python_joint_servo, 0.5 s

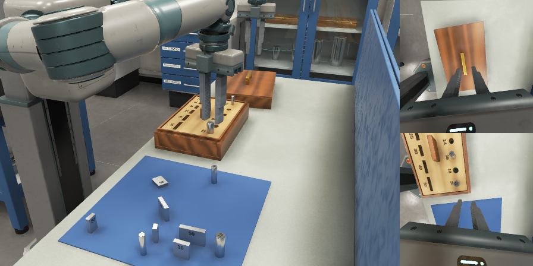R joints 102 35 -90 111 -78 93 2, 549 -139 130, 0 0 -100, 96 -28 0, 27. L joints 112 65 -97 109 -77 99 -39, 531 403 164, 0 0 -100, 99 11 0, 32. Torso joints 637. Base. Camera 788 -891 484, -30 84 -45, 94 34 0
right.servo_j([1.778, 0.612, -1.565, 1.930, -1.369, 1.623, 0.034])
right.gripper.move(0.027)
left.servo_j([1.952, 1.128, -1.691, 1.901, -1.344, 1.727, -0.679])
left.gripper.move(0.032)
torso.move(0.637)
base.move(0.000, 0.000, 0.000)

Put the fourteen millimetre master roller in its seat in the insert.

right.servo_j([1.687, 0.766, -1.597, 1.874, -1.478, 1.597, -0.181])
left.servo_j([1.952, 1.129, -1.691, 1.901, -1.345, 1.727, -0.681])
